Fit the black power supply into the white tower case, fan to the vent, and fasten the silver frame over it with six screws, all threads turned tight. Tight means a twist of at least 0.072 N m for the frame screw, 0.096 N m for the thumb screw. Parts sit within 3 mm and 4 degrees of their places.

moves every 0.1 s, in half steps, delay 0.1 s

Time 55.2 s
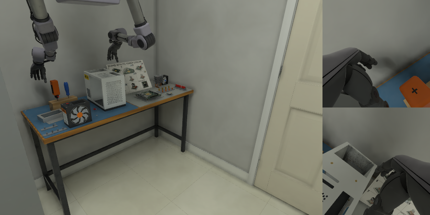C522 R406559647500600500430500572096t515488623i526605624m505606625r484606622l460602603e477517569 L289588598500600500570500428096t515512623i526395624m505394625r484394622l460398603e353507524

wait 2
Lr501511501l500502501
Lr504542494l505524507
Lr505563467l511553495
Lr503550447l512560467
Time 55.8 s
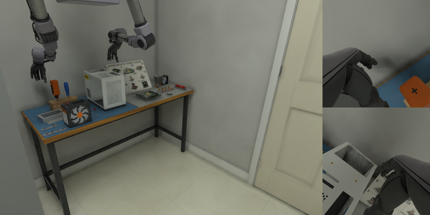C522 R406559647500600500430500572096t515488623i526605624m505606625r484606622l460602603e477517569 L289588598500600500570500428096t515512623i526395624m505394625r488439613l466426609e353507524

Lr501521458l507537454
Lr500503480l501510466
Lr500501493l499498485
Lr500500495l500499494
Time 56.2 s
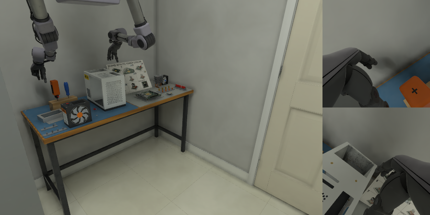C522 R406559647500600500430500572096t515488623i526605624m505606625r484606622l460602603e477517569 L289588598500600500570500428096t515512623i526395624m505394625r489461570l473462563e353507524

R493492496501498502500 L500504492498500499500
R481480491500494508500 L498512478496500499500
R464462481500490515500 L496522453491502498500
R451448472497486521500 L497534433488504495500
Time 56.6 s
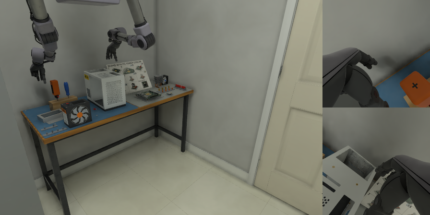C522 R402555645495600500428496569096t515488623i526605624m505606625r484606622l460602603e477517569 L289590594501600497569497428096t515512623i526395624m505394625r489460566l473462560e353508522

R435430459497480528500 L498542416483504492500
R426412447496474532500 L501546404483504492500
R425404437497470534500 L511546402485504491500
R425402429495466536500 L525546398487504489500
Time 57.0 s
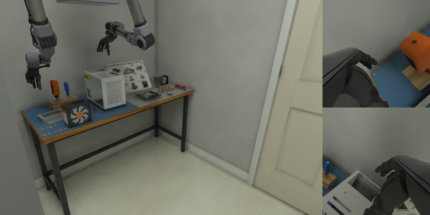C522 R387538635474597495419481556096t515488623i526605624m505606625r484606622l460602603e476518569 L290599574506599486567485427096t515512623i526395624m505394625r489460566l473462560e355514512

R431408421493464535500 L539540405489506489500
R436408416491462536500 L553536409493506487500
R445416417490462534500 L562534413494506487500
R456430427489464530500 L566530414496506486500
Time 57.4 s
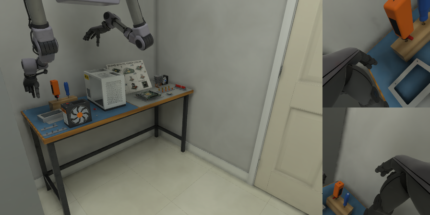C522 R374519617455587481414463535096t515488623i526605624m505606625r484606622l460602603e473518570 L301607555514597480562475425096t515512623i526395624m505394625r489460566l473462560e363520499

R468448440490470523500 L569526416499506488500
R477464454490476517500 L572522415498508486500
R486480473492484510500 L575514418498508486500
R493490489 L574506420500510485500
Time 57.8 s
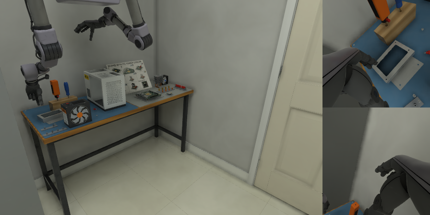C522 R368511607449580468414454523096t515488623i526605624m505606625r484606622l460602603e472518573 L316611538522595478555469422096t515512623i526395624m505394625r489460566l473462560e375523484

L578502419502510485500
L578496419503512487500
L576492422503514487500
L578492419500516484500
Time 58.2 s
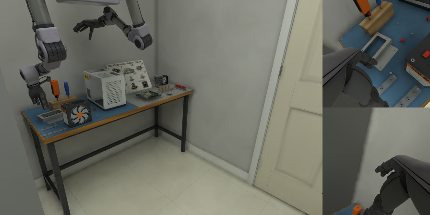C522 R368510606449579467414454522096t515488623i526605624m505606625r484606622l460602603e472518573 L335610519530593477544466417096t515512623i526395624m505394625r489460566l473462560e386521469

L577496415497520482500
L571500415495526481500
L568504412492530477500
L562508413488534476500
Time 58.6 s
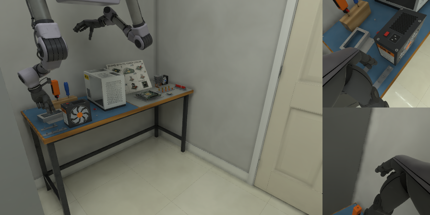C522 R368511606449579467414454522096t515488623i526605624m505606625r484606622l460602603e472518573 L348610503536588469525459412096t515512623i526395624m505394625r489460566l473462560e392518456

L561512409485538475500
L560512407485540473500
L556506408486540473500
L556502407490540470500
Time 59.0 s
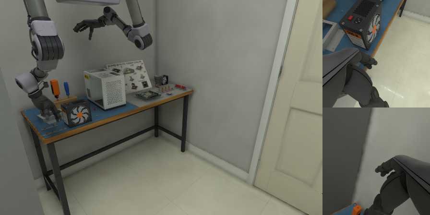C522 R368510606449579467414454522096t515488623i526605624m505606625r484606622l460602603e472518573 L363611481540576448488448415096t515512623i526395624m505394625r489460566l473462560e391516450

L555496403491540467500
L553490403493538465500
L551484404493536465500
L548484400493530467500
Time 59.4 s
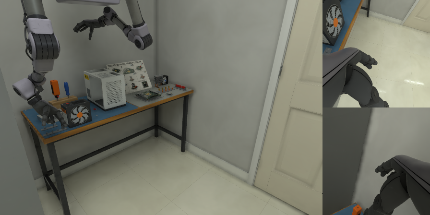C522 R368510606449579467414454522096t515488623i526605624m505606625r484606622l460602603e472518573 L373609463541564435457451424096t515512623i526395624m505394625r489460566l473462560e390515444

L541486398493520473500
L534490396489506482500
L528494393485492491500
L522496389482480501500
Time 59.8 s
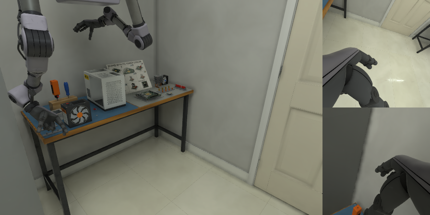C522 R368510606449579467414454522096t515488623i526605624m505606625r484606622l460602603e472518573 L381606438547552429447452430096t515512623i526395624m505394625r489460566l473462560e388510434

L513496387479472508500
L509494386478466512500
L503490385477464514500
L496484385477464514500
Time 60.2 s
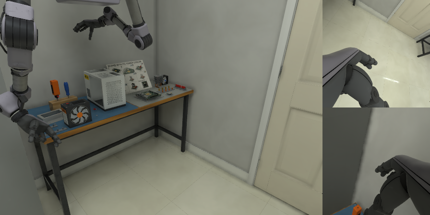C522 R368510606449579467414454522096t515488623i526605624m505606625r484606622l460602603e472518573 L384604415559545433469437429096t515512623i526395624m505394625r489460566l473462560e384501419

L494482390477466514500
L492480401479468514500
L492482417481474513500
L494486439486480510500
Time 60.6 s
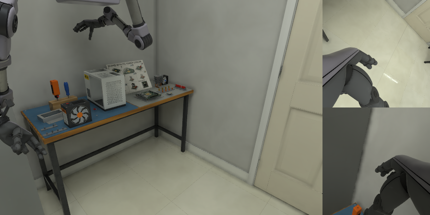C522 R368511606449579467414454522096t515488623i526605624m505606625r484606622l460602603e472518573 L382600396568542440489425435096t515512623i526395624m505394625r489460566l473462560e378490408

L498492468493488504500
hold
L498500499
hold
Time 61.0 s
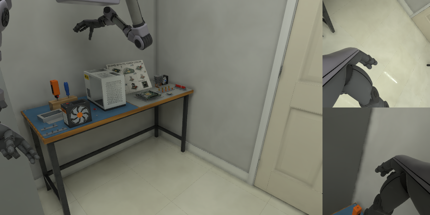C522 R368511606449579467414454522096t515488623i526605624m505606625r484606622l460602603e472518573 L382600393570541442492424436096t515512623i526395624m505394625r489460566l473462560e376488406

hold
L500500500 B499498497
B498492488
B496484475
B494476461
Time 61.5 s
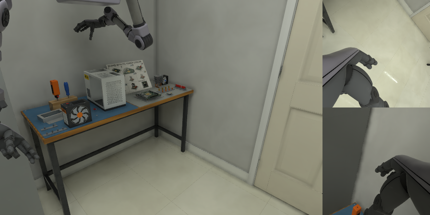C522 R372511608448579468415454524096t515488623i526605624m505606625r484606622l460602603e477518573 L381599395569541441491423436096t515512623i526395624m505394625r489460566l473462560e375488409

B492469450
B489462439
B488457432
B486453425
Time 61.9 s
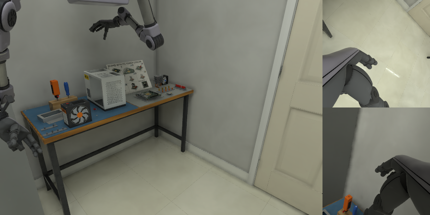C522 R400510620444579476419454537096t515488623i526605624m505606625r484606622l460602603e501518569 L377600408559541431481424438096t515512623i526395624m505394625r489460566l473462560e373488424

B485452421
B485451420
B485450419
B486452423
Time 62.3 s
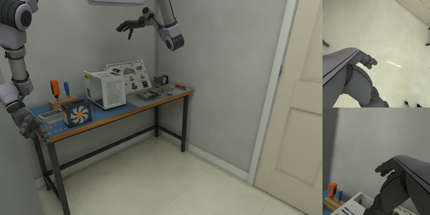C522 R451510631440579491431454556096t515488623i526605624m505606625r484606622l460602603e532518557 L375600431540541418466424445096t515512623i526395624m505394625r489460566l473462560e375488445

B487456428
B488460435
L500500500501500502500 B490466444
B492471454
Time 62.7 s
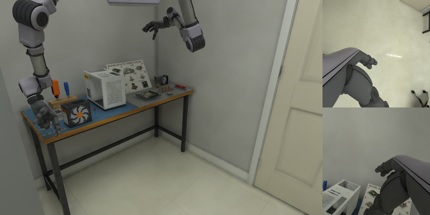C522 R490510629439579503443454568096t515488623i526605624m505606625r484606622l460602603e555518541 L377600448523541412457423453096t515512623i526395624m505394625r489460566l473462560e380488462

B494479466
B497487479
B499495491
hold
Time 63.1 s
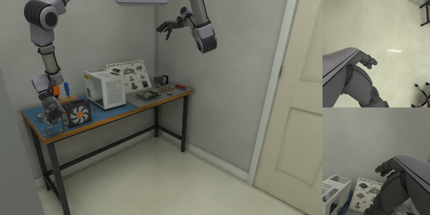C522 R504510627439579507448454572096t515488623i526605624m505606625r484606622l460602603e563518534 L379600454517542411454423456096t515512623i526395624m505394625r489460566l473462560e382488467

hold
hold
hold
R500502500
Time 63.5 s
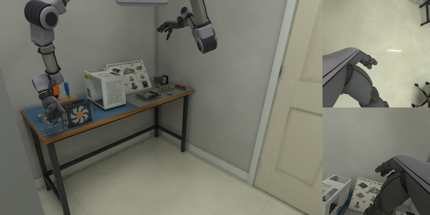C522 R503511627439579507448454572096t515488623i526605624m505606625r484606622l460602603e562518535 L379600454517542411454423455096t515512623i526395624m505394625r489460566l473462560e382488467

R500508500e500508500 L500508500e500508500
R500522500e500522500 L500522500e500522500
R500536500e500536500 L500538500e500538500
R500548500e499544498 L500548500e503548503
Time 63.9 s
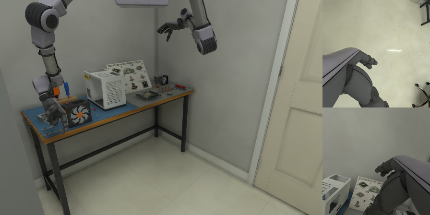C522 R503515627440579507448454572096t515488623i526605624m505606625r484606622l460602603e562522535 L379604454517542411454423455096t515512623i526395624m505394625r489460566l473462560e382492467

R500554500e497546495 L500554500e506556507
R500550500e497544497 L500550500e503550503
R500544500e500544500 L500544500e500544500
R500542500e500544500 L500544500e500544500
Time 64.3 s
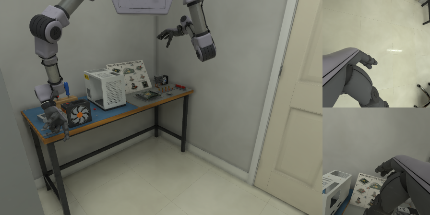C522 R504525627439579507448454572096t515488623i526605624m505606625r484606622l460602603e562531534 L379614454517542411454423455096t515512623i526395624m505394625r489460566l473462560e383503468

R500542500e500544500 L500544500e500544500
R500542500e500542500 L500542500e500542500
R500542500e500542500 L500540500e499540498
R500542500e500542500 L500542500e499542498
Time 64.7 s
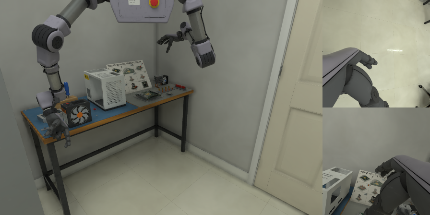C522 R504536627439579507448454572096t515488623i526605624m505606625r484606622l460602603e562540534 L379625454517542411454423455096t515512623i526395624m505394625r489460566l473462560e383512468

R500542500e500542500 L500542500e499542498
R500538500e502542501 L500538500e497538497
R500528500e504542507 L500528500e494528491
R500514500e503526505 L500514500
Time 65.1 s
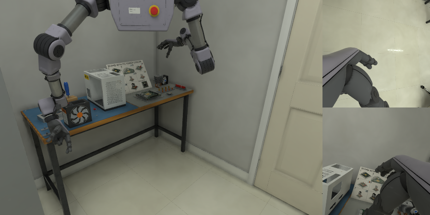C522 R504542627439579507448454572096t515488623i526605624m505606625r484606622l460602603e562549534 L379631454517542411454423456096t515512623i526395624m505394625r489460566l473462560e383519468

hold
L500500500
hold
hold
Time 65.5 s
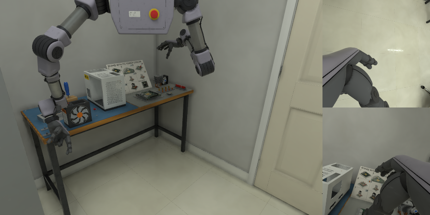C522 R504542627440579507448454572096t515488623i526605624m505606625r484606622l460602603e562550535 L379632454517542411454423455096t515512623i526395624m505394625r489460566l473462560e382520467

L494496510503506497500
L485492523508514492500
L475484540515526486500
L468478552520534480500
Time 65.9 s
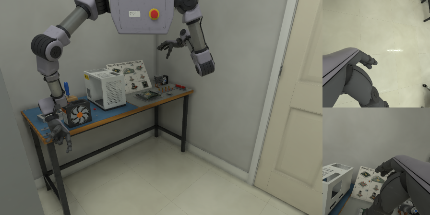C522 R504543627440579507448454572096t515488623i526605624m505606625r484606622l460602603e562550535 L375629460508548413443431457096t515512623i526395624m505394625r489460566l473462560e379518468

L461472562522542475500
L458470569524546473500
L461466572525548471500
L469466568523548471500
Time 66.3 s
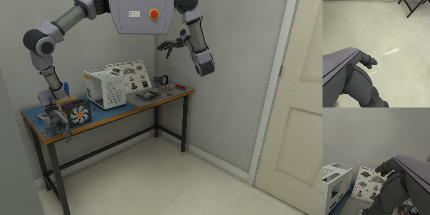C522 R503543627439579507448454572096t515488623i526605624m505606625r484606622l460602603e562550535 L366623474491563423418451469096t515512623i526395624m505394625r489460566l473462560e369513472

L473464569521550470500
L479464568521550470500
L484462566521548470500
L487462561519548470500
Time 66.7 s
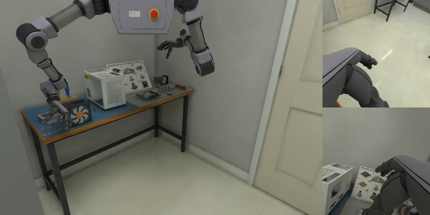C522 R504543627439579507448454572096t515488623i526605624m505606625r484606622l460602603e562550535 L362617487482575437405471492096t515512623i526395624m505394625r489460566l473462560e360507478

L493460560518548468500
L498462556517548469500
L503464549515544471500
L505468542512538474500
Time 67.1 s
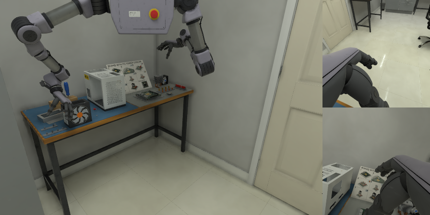C522 R503543627439579507448454572096t515488623i526605624m505606625r484606622l460602603e562550535 L361610499480586454403491523096t515512623i526395624m505394625r489460566l473462560e352501485

L507470533510534477500
L507472533510532477500
L508470545512534476500
L509468564516538473500
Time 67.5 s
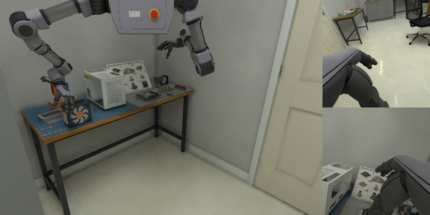C522 R504543627440579507448454572096t515488623i526605624m505606625r484606622l460602603e562550535 L363603508486593466411504546096t515512623i526395624m505394625r489460566l473462560e346496491

L508472583520534474500
L506480594523526477500
L504488602524518481500
L502492603523514484500
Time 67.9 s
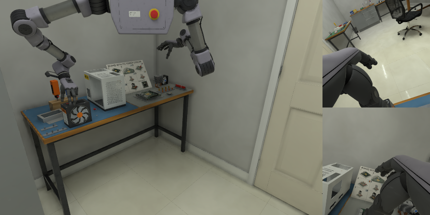C522 R503543627440579507448454572096t515488623i526605624m505606625r484606622l460602603e562550535 L364599527496598483424508565096t515512623i526395624m505394625r489460566l473462560e343497498

L502494595521510486500
L501498582520510489500
L499508552513506493500
L502518522
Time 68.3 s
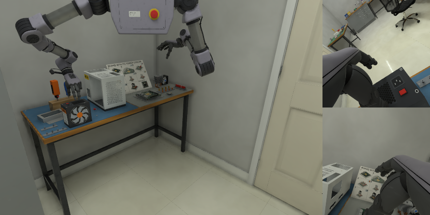C522 R503543627440579507448454572096t515488623i526605624m505606625r484606622l460602603e562550535 L364599544504600496429506570096t515512623i526395624m505394625r489460566l473462560e347507500

L501518504
L500514500
hold
L500504500
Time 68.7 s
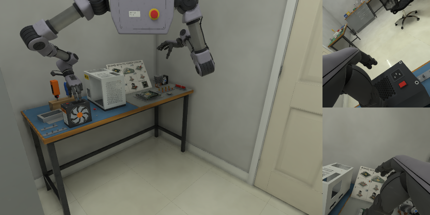C522 R504543627440579507448454572096t515488623i526605624m505606625r484606622l460602603e562550535 L365602545504600496429506570096t515512623i526395624m505394625r489460566l473462560e351512499

hold
hold
hold
L500512500
L500526500
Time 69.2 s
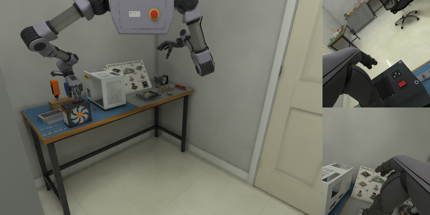C522 R503543627439579507448454572096t515488623i526605624m505606625r484606622l460602603e562550535 L364602545504600496429506570096t515512623i526395624m505394625r489460566l473462560e352514499

L500538500
L500540500
L500538500500502500500
L502532499
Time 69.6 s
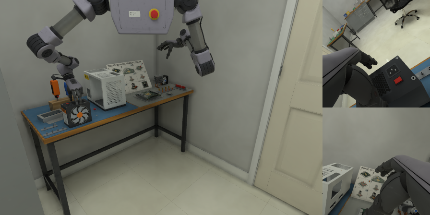C522 R503543627440579507448454572096t515488623i526605624m505606625r484606622l460602603e562550535 L364610545504600496429506571096t515512623i526395624m505394625r489460566l473462560e360524499

L500520500
hold
hold
hold
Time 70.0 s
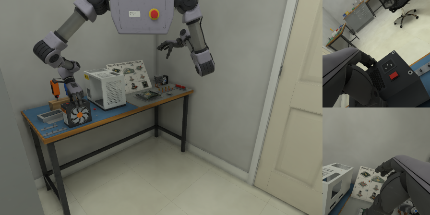C522 R503543627440579507448454572096t515488623i526605624m505606625r484606622l460602603e562550535 L364613545504600496430506571096t515512623i526395624m505394625r489460566l473462560e362527499

Lt500498501i500501501m500502500
Lt500495501i500505501m500505500
Lt500496501m500505500
Lt500495501i500499500m500505500
Lt500494500m500505500
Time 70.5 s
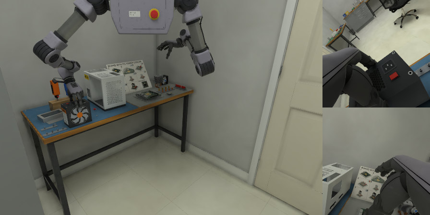C522 R504543627440579507448454572096t515488623i526605624m505606625r484606622l460602603e562550535 L365613544504600496430506571094t515508624i525399626m505399625r489460566l473462560e362527499

Lt500499500m500505500
Lm500505500
Lm500505500
Lt500498500m500501500
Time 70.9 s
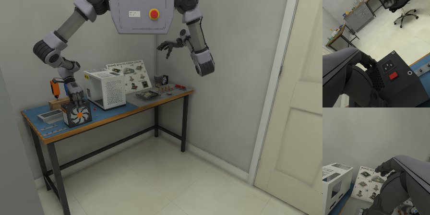C522 R504543627440579507448454572096t515488623i526605624m505606625r484606622l460602603e562550535 L365613545504600496430506571091t515507624i526397625m505404625r489460566l473462560e362527499

Lt500479502i499508502m500509500r500500498l500500498
Lt501461500i499518504m500518499r500500497l500500497
Lt503450495i498524504m500525497r500500497
Lt503451494i498523503r500500497l500500497
